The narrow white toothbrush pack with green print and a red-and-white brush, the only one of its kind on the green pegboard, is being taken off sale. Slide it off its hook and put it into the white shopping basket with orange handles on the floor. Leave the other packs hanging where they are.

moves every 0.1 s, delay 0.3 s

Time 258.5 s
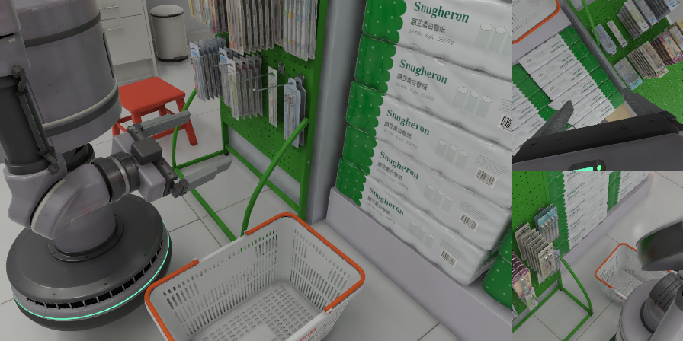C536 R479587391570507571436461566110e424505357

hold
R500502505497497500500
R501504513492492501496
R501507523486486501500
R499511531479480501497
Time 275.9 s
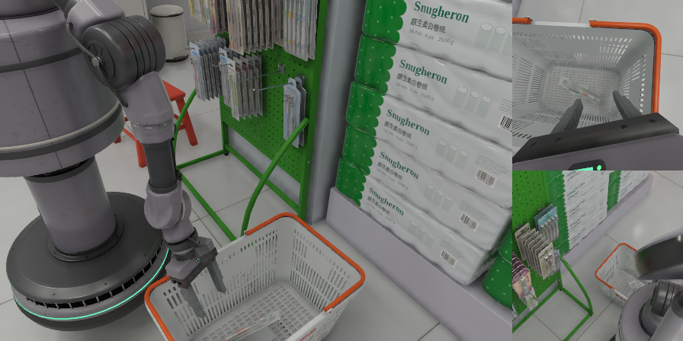C536 R474693379528594481445500416068e449548395

R493455505
R493458505
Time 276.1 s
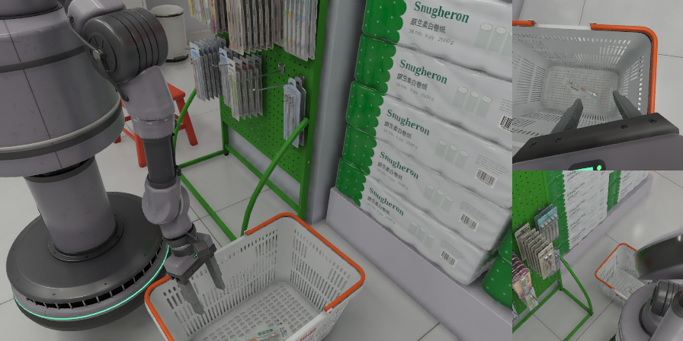C536 R473687379528594481445500416068e452541393

R495468503
R497480502
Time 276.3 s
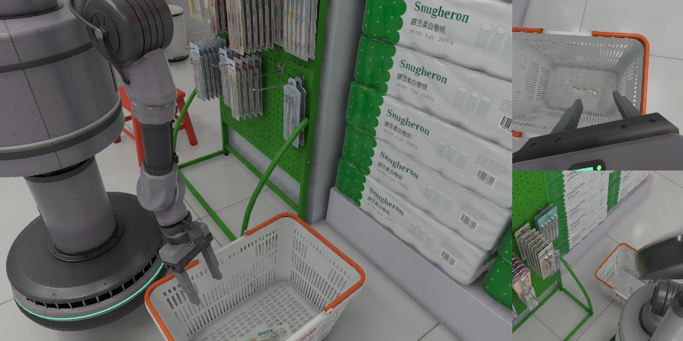C536 R471677380529594481445500416068e456531390

R498490501
hold
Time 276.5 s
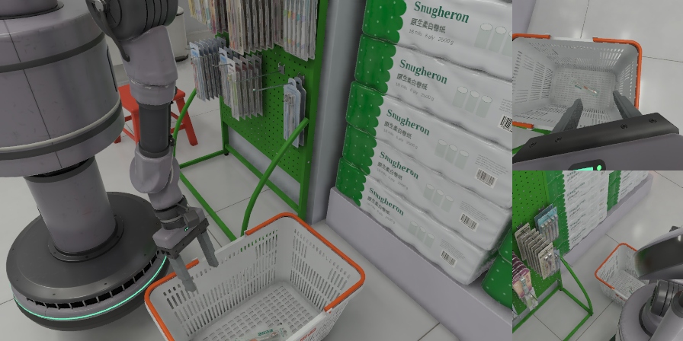C536 R470670381529594481445500416068e457527390

hold
hold
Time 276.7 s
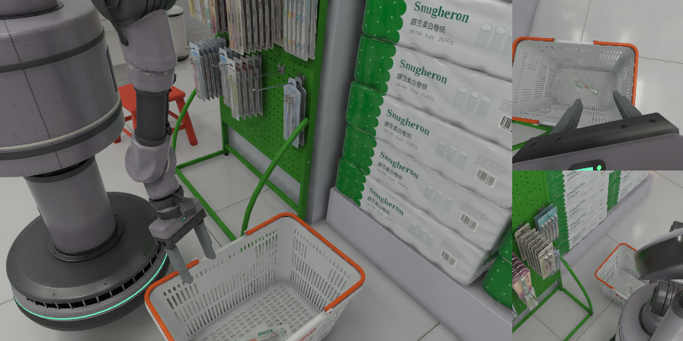C536 R469665382528594481445500416068e458521389

hold
hold
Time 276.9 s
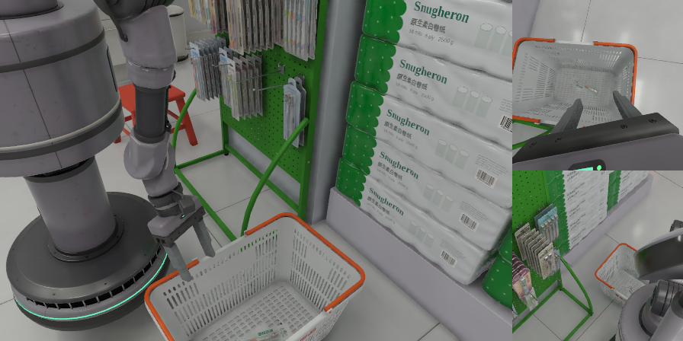C536 R469664382528594481445500416068e458521389

hold
hold
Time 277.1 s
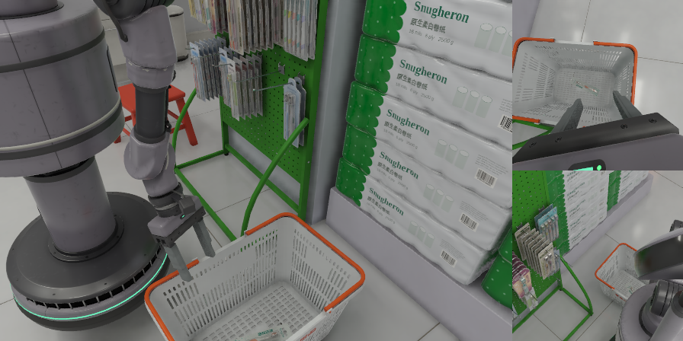C536 R469664382528594481445500416068e458521389

hold
hold
